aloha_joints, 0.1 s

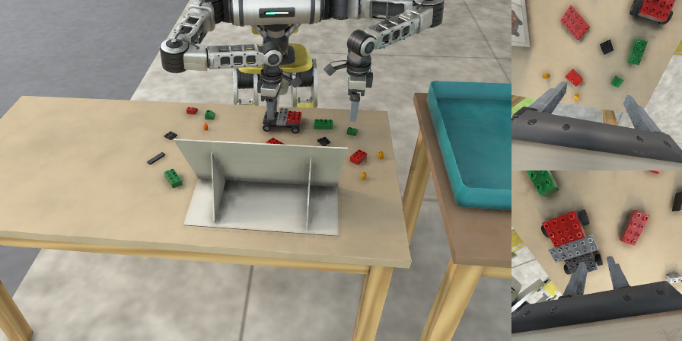R joints 84 22 -94 119 -98 87 23, 313 -25 79, 0 0 -100, 97 -26 0, 38. L joints 103 54 -100 112 -83 87 -42, 408 220 152, 0 0 -100, -99 17 0, 104. Torso joints 300. Base. Camera 1615 -70 948, -76 -1 -65, 1 100 -3
[1.792, 0.943, -1.751, 1.960, -1.449, 1.526, -0.735, 0.95, 1.469, 0.375, -1.641, 2.078, -1.708, 1.522, 0.398, 0.34, 0.300, 0.000, 0.000, 0.000]

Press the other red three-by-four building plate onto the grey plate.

[1.757, 0.833, -1.744, 1.894, -1.461, 1.503, -0.794, 0.85, 1.475, 0.587, -1.636, 2.129, -1.702, 1.512, 0.307, 0.68, 0.301, 0.000, 0.000, 0.000]
